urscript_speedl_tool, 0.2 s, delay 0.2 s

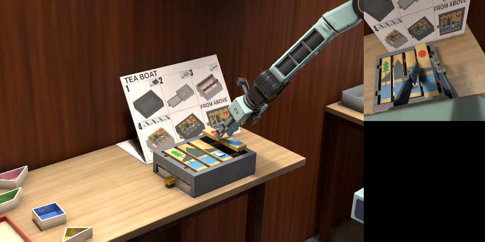R 148 818 1764, -39 78 49, 78 -1 63, 39. Base. Camera 943, 0 40 91, 100 -1 0

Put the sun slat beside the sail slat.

speedl(in_tool([-0.002, 0.001, 0.003, 0.00, 0.00, 0.00]), a=5)
rq_move(255)
set_base([0.000, 0.000, 0.00])
